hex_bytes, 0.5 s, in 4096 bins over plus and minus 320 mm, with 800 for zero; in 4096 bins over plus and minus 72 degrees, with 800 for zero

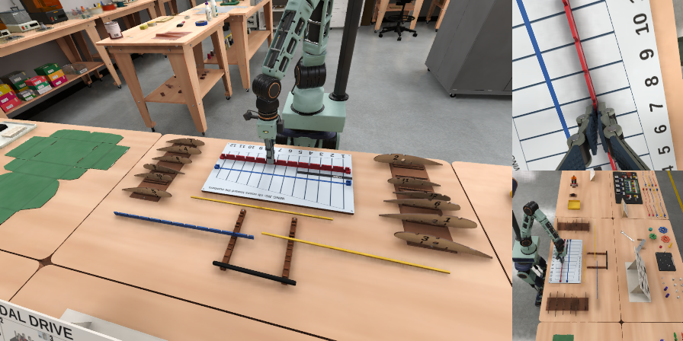R 14 582 692, 1 100 0, 25 -1 97, 3. Base. Camera 611, -5 68 73, 100 7 0

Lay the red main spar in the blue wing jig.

8007FF80080480680AD9A800800800
